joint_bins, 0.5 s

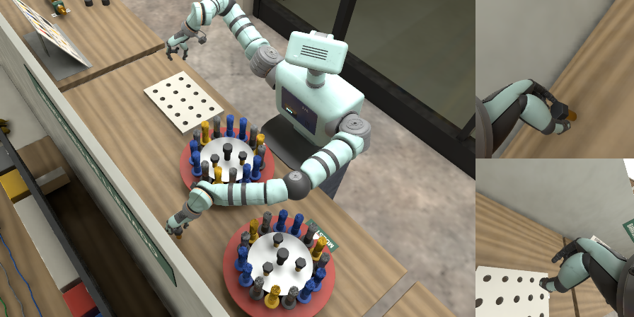R joints 114 119 -68 126 131 -119 103, 369 -421 312, 0 0 -100, 83 -55 0, 22, tips 13 15 104, 13 63 105, 5 36 62. L joints 97 30 -86 52 91 -58 57, 710 57 54, -1 0 -100, -98 19 0, 25, tips 12 -14 104, 12 -65 105, 5 -36 63. Torso joints 208. Base. Camera 973 623 1291, -40 -44 -80, -78 63 4

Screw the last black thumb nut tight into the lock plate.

128 128 128 128 128 128 128 71 128 128 128 128 128 128 128 128 128 128 128 128 128 128 128 128 40 128 124 128 128 133 128 128 128 128 128 128 128 128
